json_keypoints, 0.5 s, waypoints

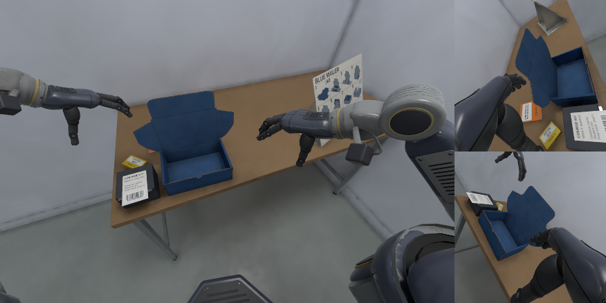R 394 -187 1054, 18 19 -97, 68 69 26, 96, tips 15 -12 123, 21 105 125, 4 106 125, -13 107 121, -28 105 102. L 528 269 1064, 6 -7 -100, -59 80 -9, 96, tips 15 26 115, 21 -120 116, 4 -121 117, -12 -121 113, -28 -116 93. Base. Head -8 48. Camera 111 -11 1380, 66 -10 -74, -14 -99 0
{"right": {"points": [372.3, -209.7, 1170.3, 354.3, -227.2, 1039.3, 433.3, -147.6, 1069.3], "thumb": [14.7, -12.0, 122.9], "index": [21.3, 104.7, 124.6], "middle": [3.9, 106.2, 125.3], "ring": [-12.7, 106.8, 121.4], "little": [-27.9, 104.6, 102.1]}, "left": {"points": [521.2, 277.1, 1183.7, 493.9, 315.2, 1059.0, 562.3, 222.1, 1069.5], "thumb": [15.1, 26.5, 114.9], "index": [21.1, -119.7, 115.6], "middle": [4.0, -120.6, 116.5], "ring": [-12.2, -120.5, 112.9], "little": [-27.8, -115.8, 93.5]}, "base": [0.0, 0.0, 0.000], "head": [-0.144, 0.832]}

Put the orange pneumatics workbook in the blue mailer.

{"right": {"points": [372.2, -208.1, 1170.6, 354.3, -225.5, 1039.7, 433.2, -146.0, 1069.7], "thumb": [14.8, -11.2, 123.6], "index": [21.3, 106.2, 124.3], "middle": [3.9, 106.4, 125.2], "ring": [-12.8, 107.0, 121.3], "little": [-27.8, 104.7, 102.1]}, "left": {"points": [521.0, 278.8, 1183.4, 493.8, 317.0, 1058.6, 562.2, 223.9, 1069.1], "thumb": [15.4, 26.6, 115.3], "index": [21.0, -119.5, 115.6], "middle": [4.0, -120.8, 116.5], "ring": [-12.2, -120.5, 113.0], "little": [-27.9, -117.8, 92.4]}, "base": [50.0, 108.3, -0.128], "head": [-0.142, 0.832]}
